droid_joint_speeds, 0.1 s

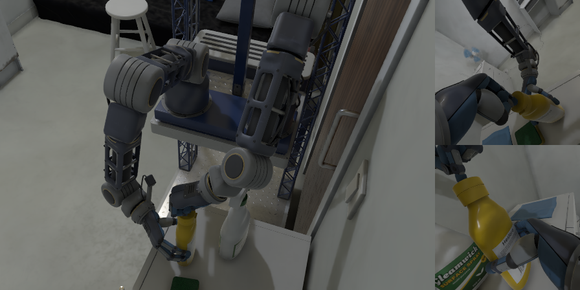R joints -4 57 -10 119 111 84 -92, 641 35 885, -24 93 -26, 97 25 0, 70, tips 12 -3 105, 18 80 106, 3 78 105, -10 80 102. L joints 13 23 14 112 51 47 -112, 645 30 1013, 2 -7 -100, -25 97 -7, 0, tips 18 -36 68, 16 -30 100, 5 -36 62, -9 -34 56. Torso joints 528. Camera 1066 206 1743, -65 -17 -74, -31 95 5

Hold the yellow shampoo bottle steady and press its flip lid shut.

[0.00, 0.00, 0.00, 0.00, 0.00, 0.00, 0.00, 0.32, 0.000, 0.000, 0.000, 0.000, 0.000, 0.000, 0.000, 0.000, 0.000, 0.000, 0.000, 0.000, 0.00, 0.00, 0.00, 0.00, 0.00, 0.00, 0.00, 1.00, 0.000, 0.000, 0.000, -0.007, -0.018, 0.006, 0.000, 0.000, 0.000, 0.000, 0.000, 0.000, 0.000]
